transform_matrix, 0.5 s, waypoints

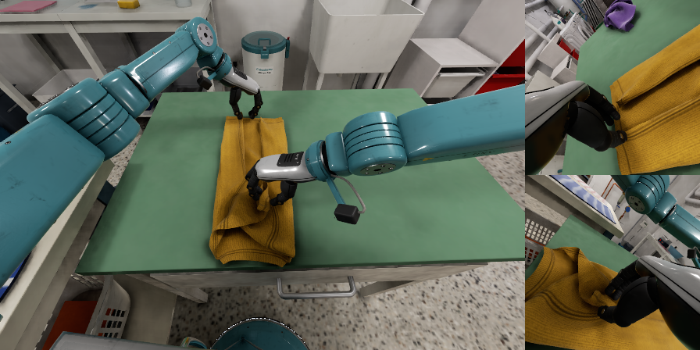R 418 21 857, -3 20 -98, 27 94 18, 22, tips 15 28 124, 21 66 125, 4 66 125. L 703 106 848, -1 5 -100, -38 92 5, 21, tips 15 -29 124, 21 -65 126, 4 -64 125. Base. Head 6 53. Camera 203 7 1217, 60 6 -80, 10 -100 0
right matrix: -0.962 0.272 -0.026 0.418 0.262 0.944 0.198 0.021 0.079 0.184 -0.980 0.857; gripper: 0.022; thumb: 0.015 0.028 0.124; index: 0.021 0.066 0.125; middle: 0.004 0.066 0.125
left matrix: -0.924 -0.381 -0.013 0.703 -0.381 0.923 0.048 0.106 -0.006 0.050 -0.999 0.848; gripper: 0.021; thumb: 0.015 -0.029 0.124; index: 0.021 -0.065 0.126; middle: 0.004 -0.064 0.125
base: 0.000 0.000 0.000
head: 0.098 0.920

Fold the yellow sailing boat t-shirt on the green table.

right matrix: -0.916 0.400 -0.003 0.426 0.400 0.916 0.009 -0.020 0.006 0.007 -1.000 0.862; middle: 0.004 0.067 0.125
left matrix: -0.852 -0.523 -0.009 0.701 -0.523 0.852 0.008 0.093 0.003 0.012 -1.000 0.858; thumb: 0.015 -0.028 0.125; middle: 0.004 -0.065 0.125
head: 0.097 0.919
